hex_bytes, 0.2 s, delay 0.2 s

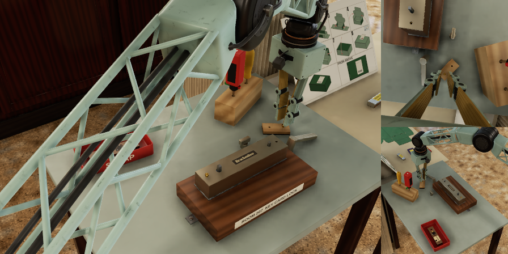R 276 718 941, 0 100 0, -56 0 83, 22. Base. Camera 778, 0 63 78, 100 0 0

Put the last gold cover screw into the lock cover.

7FA810833800800800E0A800800800
